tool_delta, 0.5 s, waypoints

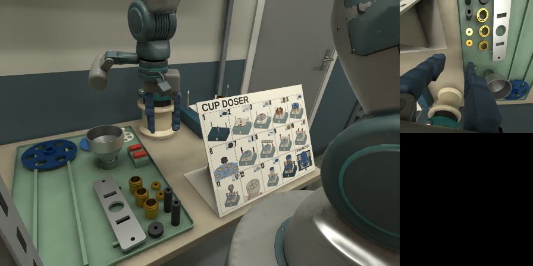R -94 294 519, 0 100 3, -98 0 -18, 44. Base. Camera 483, 4 50 86, 100 -8 0

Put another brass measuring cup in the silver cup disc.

R583556560501503508500 B500500500
